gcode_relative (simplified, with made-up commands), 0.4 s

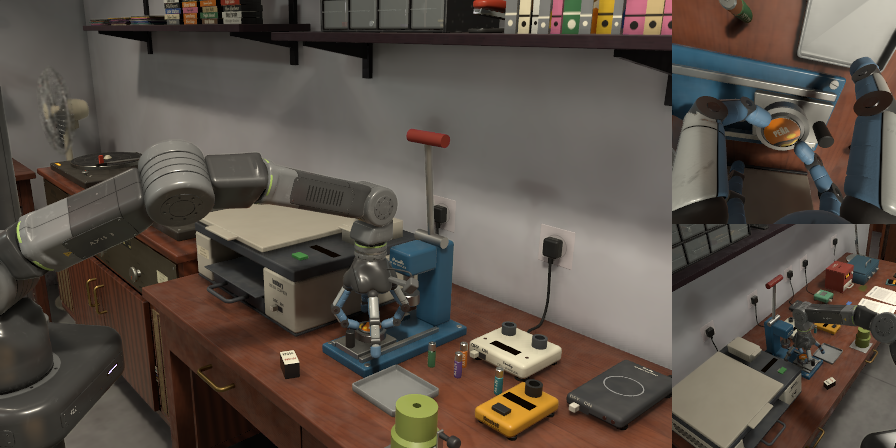R 581 291 56, 0 0 -100, -98 -20 0, 42, tips 0 -30 132, 95 0 142, 0 28 132, -95 0 143. Camera 685 -825 617, -14 94 -30, 99 15 -1

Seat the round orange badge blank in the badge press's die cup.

G91 G1 X0.0 Y0.0 Z0.0 A0.0 B0.0 C0.0 S64.6
M100 (thumb) 0.0 -6.6 2.6
M100 (index) 14.4 0.0 -10.0
M100 (middle) 0.0 10.5 6.0
M100 (ring) -14.8 0.0 -10.0
